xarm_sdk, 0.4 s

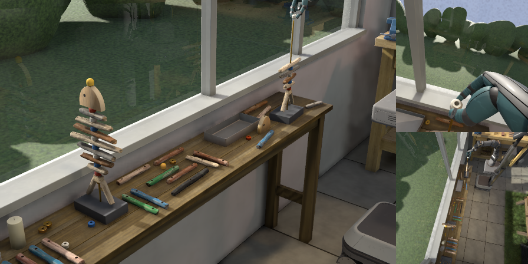R 517 278 454, 10 52 -85, 98 -20 0, 9, tips 13 23 104, 13 51 106, 5 37 53. Base. Camera -591 2238 957, 58 -70 -42, -77 -64 0
arm.set_servo_cartesian([516.6, 277.7, 453.6, -179.9, -32.1, 78.6])
arm.set_gripper_position(94)
arm.move_thumb(12.7, 22.6, 104.5)
arm.move_index(12.9, 51.0, 105.8)
arm.move_middle(5.2, 37.1, 53.5)
base.move(0.0, 0.0, 0.0)

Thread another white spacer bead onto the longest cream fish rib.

arm.set_servo_cartesian([519.4, 277.0, 447.3, -179.9, -31.9, 78.6])
arm.set_gripper_position(0)
arm.move_thumb(13.8, 35.5, 101.4)
arm.move_index(15.0, 37.8, 100.6)
arm.move_middle(5.2, 37.1, 53.3)
